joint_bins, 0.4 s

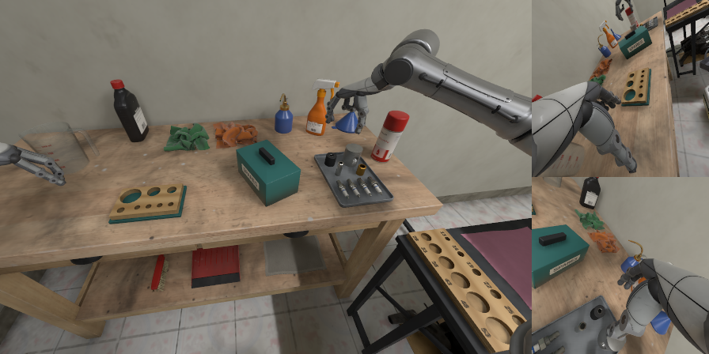R joints 62 72 -43 104 84 -68 14, 688 -325 332, 0 0 -100, 85 52 0, 80, tips 11 4 134, 25 99 136, 6 100 135, -11 43 72. L joints 23 93 -10 106 117 -69 -34, 539 474 303, 0 0 -100, -58 82 0, 104, tips 9 10 133, 25 -112 135, 6 -113 135, -11 -113 131. Torso joints 664. Base. Head -8 42. Camera 138 -11 648, 73 -10 -67, -14 -99 0

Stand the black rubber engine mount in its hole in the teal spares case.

118 120 124 122 122 138 117 142 129 135 128 128 118 128 128 123 128 128 128 128 128 128 128 128 128 128 128 255 128 128 128 128 128 128 128 128 128 128 128 128 128 128 128 128 128 128
